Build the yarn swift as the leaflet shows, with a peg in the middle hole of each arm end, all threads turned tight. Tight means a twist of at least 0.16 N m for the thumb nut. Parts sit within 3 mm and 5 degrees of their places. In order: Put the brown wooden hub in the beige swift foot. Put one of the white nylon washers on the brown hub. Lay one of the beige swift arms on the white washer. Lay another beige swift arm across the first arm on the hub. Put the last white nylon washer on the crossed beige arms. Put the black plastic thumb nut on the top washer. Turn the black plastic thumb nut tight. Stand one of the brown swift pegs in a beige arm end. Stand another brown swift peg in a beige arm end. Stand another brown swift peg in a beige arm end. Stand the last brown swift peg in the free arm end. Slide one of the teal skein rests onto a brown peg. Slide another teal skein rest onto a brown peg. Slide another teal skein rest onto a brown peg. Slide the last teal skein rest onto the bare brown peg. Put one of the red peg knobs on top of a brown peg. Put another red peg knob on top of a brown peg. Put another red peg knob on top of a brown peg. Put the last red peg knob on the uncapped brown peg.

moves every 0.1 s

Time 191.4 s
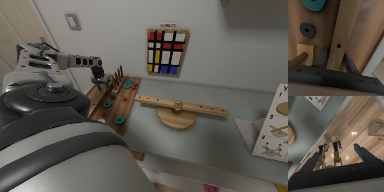C541 R591552248500600500565500424110e609508179 L430614395500600500401500515043e417530330 E549541

L500500500500500500460
L500500500500500500490
L500499500500500500490
L500493500500500500490
L500485500
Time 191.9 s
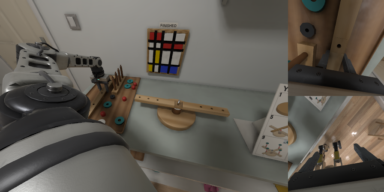C541 R591552248500600500565500424110e609508179 L430613395500600500401500515040e417529330 E549541

L500473500
L500461500
L500452500500501500500
L500449500
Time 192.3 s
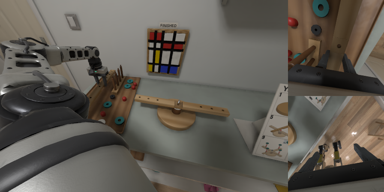C541 R591552248500600500565500424110e609508179 L430597395500600500401500516040e414526326 E549541

L500453500
L501459499500501500500
L506468497
L514476495
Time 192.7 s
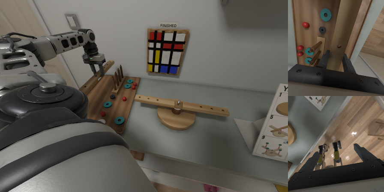C541 R591552248500600500565500424110e609508179 L431579394500600500401500517040e412525324 E549541

L523482492
L531486489500501500500
L539490486
L546493484
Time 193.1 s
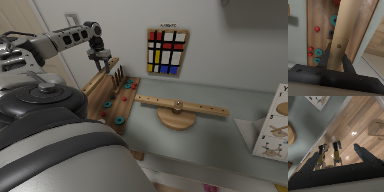C541 R590552248500600500565500424110e609508179 L444573390500600501401500517040e412525325 E549541

L550496483499501500500
L550498482
L550501482499502499500
L550502482
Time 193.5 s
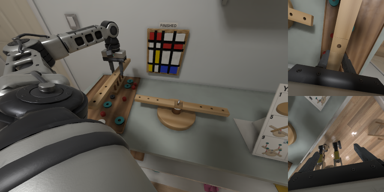C541 R590552248500600500565500424110e609508179 L466572382500600500402500519040e417527329 E549541

L550503482
L550503482500501500500
L549504482500502500500
L549505483e529508519
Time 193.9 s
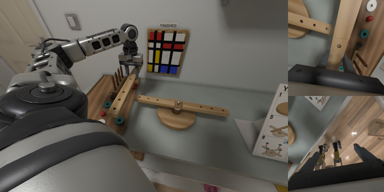C541 R591552248500600500565500424110e609508179 L488574374500600500402500520040e427532337 E549541

L549505483
L550505482500501500500
L550506482499502500500
L549507483
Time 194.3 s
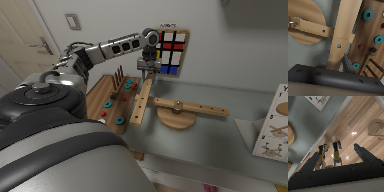C541 R591552248500600500565500424110e609508179 L510577366500600500402500521040e443536344 E549541

L549507482500501500500
L548507483
L546506484500501499500
L541506485e536503502
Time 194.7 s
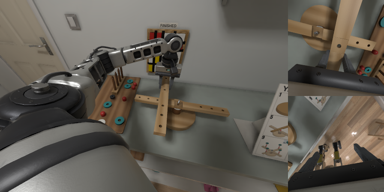C541 R591552248500600500565500424110e609508179 L531580358500600500403500522040e461540347 E549541

L529505489
L518502494
L508500497
hold
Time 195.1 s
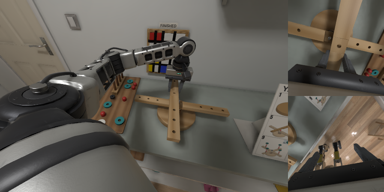C541 R591552248500600500565500424110e609508179 L540582355500600500403500523040e470541347 E549541

hold
hold
hold
L504500498
L508501497
